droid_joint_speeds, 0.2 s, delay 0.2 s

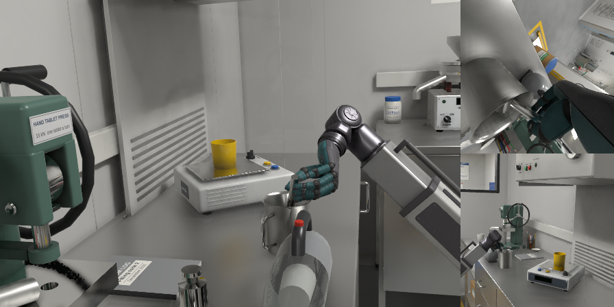R joints 59 133 110 66 -106 -152, 458 -315 999, 95 -18 -27, 5 90 -44, 15, tips 15 32 122, 22 62 123, 4 61 123, -12 59 120, -27 57 108. Torso joints 212. Camera 1062 494 1315, -48 -85 -22, -86 50 -6

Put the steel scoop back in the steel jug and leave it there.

[-0.02, 0.01, -0.003, -0.01, 0.01, 0.02, 0.81, -0.002, -0.014, -0.002, 0.000, 0.012, 0.001, 0.000, 0.012, 0.001, 0.002, 0.017, 0.001, 0.000, 0.006, 0.000, 0.000]
